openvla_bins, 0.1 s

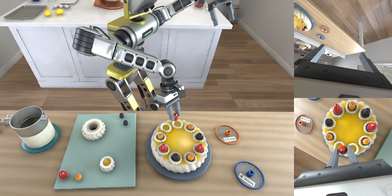R 117 73 726, 22 87 45, -76 44 -47, 27. L 376 -378 836, 34 92 19, 83 -39 41, 110. Camera 692, 1 -72 -70

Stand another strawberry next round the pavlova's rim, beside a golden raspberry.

132 128 130 128 127 127 61 128 128 128 128 128 128 255
